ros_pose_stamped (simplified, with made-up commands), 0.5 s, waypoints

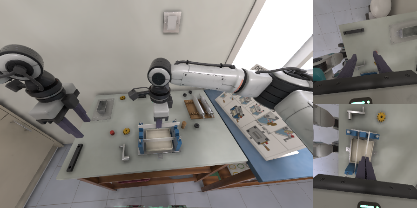R 413 -11 132, 0 0 -100, 100 8 0, 2. L 372 291 177, 0 0 -100, 100 7 0, 60. Base. Head 0 46. Camera 151 0 535, 70 0 -72, 0 -100 0
right_pose: {position: {x: 0.4129, y: -0.0108, z: 0.1319}, orientation: {x: 0.678, y: 0.735, z: -0.001, w: 0.002}}
right_gripper: {position: 0.0018}
left_pose: {position: {x: 0.3722, y: 0.2906, z: 0.1768}, orientation: {x: -0.681, y: -0.732, z: 0.000, w: 0.000}}
left_gripper: {position: 0.0599}
base: {forward: 0.0000, left: 0.0000, turn_left: 0.000}
head: {pan: -0.001, tilt: 0.800}

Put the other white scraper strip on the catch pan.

right_pose: {position: {x: 0.4124, y: -0.0108, z: 0.1259}, orientation: {x: 0.679, y: 0.734, z: 0.001, w: 0.000}}
right_gripper: {position: 0.0000}
left_pose: {position: {x: 0.3722, y: 0.2904, z: 0.1769}, orientation: {x: -0.677, y: -0.736, z: 0.003, w: 0.000}}
head: {pan: -0.003, tilt: 0.800}
